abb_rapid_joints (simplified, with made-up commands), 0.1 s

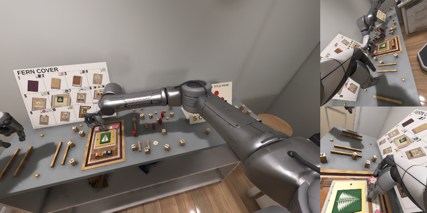R joints 78 18 -78 85 77 -44 23, 613 202 21, -18 10 -98, 45 89 0, 15, tips 16 29 122, 17 74 124, 7 47 77, -11 44 68. L joints 88 106 -93 120 127 -47 -42, 500 421 153, 0 0 -100, -50 87 0, 11, tips 15 -31 134, 17 -69 136, 7 -47 80, -11 -44 71. Torso joints 653. Base. Head -13 41. Camera 137 -16 539, 73 -17 -66, -23 -97 0
T_ROB_R: MoveAbsJ [77.9,18.2,-77.9,84.8,76.6,-44.5,23.3], v10, fine, tool0;
T_ROB_R: g_MoveTo 15.4;
T_ROB_R: Set_thumb [16.1,28.8,121.9];
T_ROB_R: Set_index [17.3,74.0,123.9];
T_ROB_R: Set_middle [6.9,46.7,77.0];
T_ROB_R: Set_ring [-10.6,43.8,68.5];
T_ROB_L: MoveAbsJ [88.2,105.5,-92.7,120.1,126.9,-46.8,-42.3], v10, fine, tool0;
T_ROB_L: g_MoveTo 10.7;
T_ROB_L: Set_thumb [15.4,-31.3,133.9];
T_ROB_L: Set_index [16.9,-69.5,135.9];
T_ROB_L: Set_middle [7.0,-46.8,79.8];
T_ROB_L: Set_ring [-10.6,-43.5,70.9];
Set_torso [653.1];
Set_base [0.0,0.0,0.0];
Set_head [-13.3,41.3];

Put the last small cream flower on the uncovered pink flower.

T_ROB_R: MoveAbsJ [78.6,18.8,-77.3,85.6,77.1,-45.3,23.6], v50, fine, tool0;
T_ROB_R: g_MoveTo 15.6;
T_ROB_R: Set_thumb [15.8,29.1,121.8];
T_ROB_R: Set_index [17.2,74.0,123.9];
T_ROB_R: Set_middle [6.9,46.8,79.2];
T_ROB_R: Set_ring [-10.6,43.8,70.5];
T_ROB_L: g_MoveTo 10.9;
T_ROB_L: Set_thumb [14.9,-31.2,133.9];
T_ROB_L: Set_index [16.8,-69.3,135.8];
T_ROB_L: Set_middle [6.2,-46.8,79.7];
T_ROB_L: Set_ring [-10.6,-43.4,70.7];
Set_base [0.0,-0.1,0.0];
